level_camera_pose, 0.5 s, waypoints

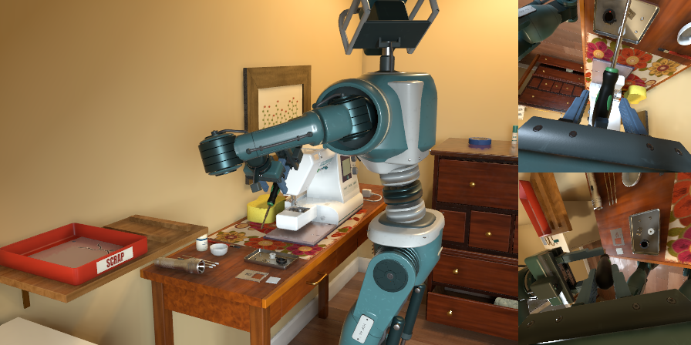R 55 366 1590, -33 71 -62, 34 70 62, 25. L 42 387 1563, 33 72 61, -87 -1 49, 54. Base. Camera 1382, 0 21 98, 100 2 0
R514592647467571438534570562025 L511597641533572561413499549054 B500500500

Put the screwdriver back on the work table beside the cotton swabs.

R514591647467571438534570562000 L511597641533572561413499549005
